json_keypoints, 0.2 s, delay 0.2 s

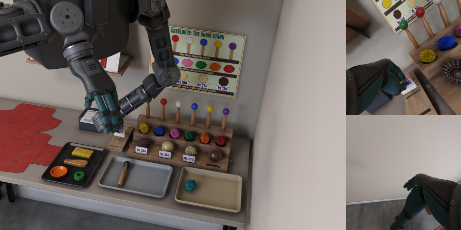R 422 -201 668, 0 0 -100, 100 0 0, 96, tips 15 -12 123, 21 106 124, 4 106 125, -13 107 122. L -192 293 76, -18 26 -95, 54 -78 -32, 0, tips 16 -49 121, 22 -64 125, 5 -66 125, -10 -40 66. Base. Camera 1092 -641 1170, -60 60 -53, 68 73 7
{"right": {"points": [421.8, -200.7, 787.7, 363.7, -200.6, 667.7, 479.7, -200.6, 667.6], "thumb": [14.9, -12.0, 123.1], "index": [21.1, 105.7, 124.2], "middle": [3.9, 106.3, 125.3], "ring": [-12.5, 106.7, 121.6]}, "left": {"points": [-170.4, 261.9, 190.3, -186.5, 285.4, 73.3, -197.4, 301.1, 79.7], "thumb": [15.9, -49.4, 120.6], "index": [21.6, -63.6, 125.0], "middle": [4.7, -65.6, 125.0], "ring": [-9.9, -40.3, 65.9]}, "base": [0.0, 0.0, 0.000]}

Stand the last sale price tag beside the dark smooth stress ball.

{"right": {"points": [421.9, -200.6, 787.7, 363.8, -200.6, 667.8, 479.8, -200.5, 667.6]}, "left": {"points": [-115.4, 234.2, 239.0, -132.2, 259.0, 122.4, -142.9, 274.5, 129.0], "thumb": [16.7, -54.7, 118.2], "index": [21.2, -58.5, 123.5], "middle": [4.7, -64.3, 124.6], "ring": [-9.9, -40.4, 66.4]}, "base": [-0.2, -0.1, 0.000]}
